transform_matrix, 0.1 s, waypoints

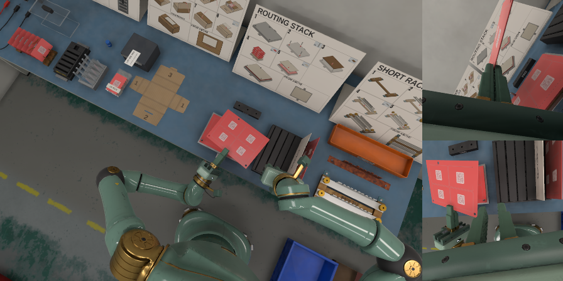R 461 14 244, 37 22 -90, 16 -97 -17, 17. L 457 177 123, 96 -18 19, 14 -27 -95, 1. Base. Camera 290 151 1101, 18 9 -98, 48 -87 0
right matrix: 0.916 0.160 0.367 0.461 0.081 -0.972 0.222 0.014 0.392 -0.174 -0.903 0.244; gripper: 0.017
left matrix: -0.228 0.137 0.964 0.457 -0.944 -0.274 -0.184 0.177 0.239 -0.952 0.192 0.123; gripper: 0.001
base: 0.000 0.000 0.000

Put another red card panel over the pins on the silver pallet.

right matrix: 0.875 0.100 0.474 0.459 0.051 -0.992 0.115 0.020 0.482 -0.076 -0.873 0.216
left matrix: -0.125 0.068 0.990 0.460 -0.978 -0.176 -0.112 0.183 0.166 -0.982 0.089 0.109; gripper: 0.000
